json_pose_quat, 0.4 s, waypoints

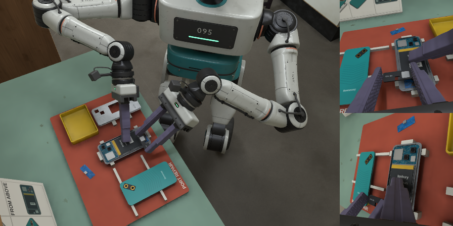R 504 -167 48, 69 20 -70, -54 -50 -68, 0. L 508 -105 64, 54 -59 -61, -74 -68 0, 55. Camera 931 59 870, -55 -12 -83, -23 97 1
{"right": {"position": [0.504, -0.167, 0.048], "rotation": [0.269, -0.819, 0.422, -0.280], "gripper": 0.000}, "left": {"position": [0.508, -0.105, 0.064], "rotation": [0.178, 0.821, -0.362, 0.405], "gripper": 0.055}}

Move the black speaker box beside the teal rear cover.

{"right": {"position": [0.504, -0.167, 0.044], "rotation": [0.260, -0.823, 0.424, -0.275]}, "left": {"position": [0.590, -0.060, 0.059], "rotation": [0.182, 0.816, -0.364, 0.410], "gripper": 0.045}}
